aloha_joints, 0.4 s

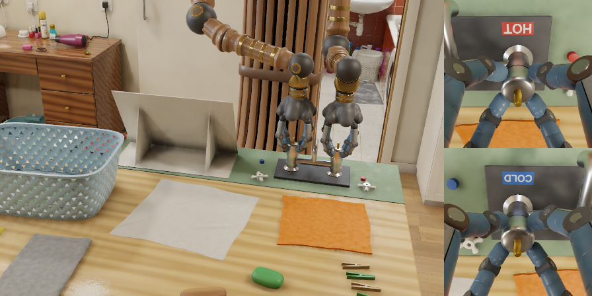R joints -1 44 -85 74 44 -82 25, 520 191 106, 0 0 -100, 62 79 0, 38, tips 0 -29 179, 28 0 179, 0 28 179, -29 0 179. L joints -3 -3 16 104 1 -102 -51, 506 340 106, 0 0 -100, -78 63 0, 38, tips 0 30 179, 30 0 179, 1 -27 179, -27 0 179. Torso joints 618. Base. Camera 2168 461 899, -85 -27 -44, -32 95 2
[-0.057, -0.048, 0.275, 1.822, 0.015, -1.772, -0.898, 0.19, 0.000, 0.030, 0.179, 0.030, 0.000, 0.179, 0.001, -0.027, 0.179, -0.027, 0.000, 0.179, -0.012, 0.769, -1.488, 1.297, 0.773, -1.432, 0.430, 0.19, 0.000, -0.029, 0.179, 0.028, 0.000, 0.179, 0.000, 0.028, 0.179, -0.029, 0.000, 0.179, 0.618, 0.000, 0.000, 0.000]

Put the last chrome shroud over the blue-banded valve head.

[-0.056, -0.045, 0.275, 1.846, 0.015, -1.800, -0.911, 0.27, 0.000, 0.037, 0.179, 0.036, 0.000, 0.179, 0.001, -0.037, 0.179, -0.038, 0.000, 0.179, -0.004, 0.774, -1.486, 1.320, 0.776, -1.452, 0.427, 0.28, 0.000, -0.036, 0.178, 0.038, 0.000, 0.179, 0.000, 0.038, 0.178, -0.038, 0.000, 0.178, 0.618, 0.000, 0.000, 0.000]
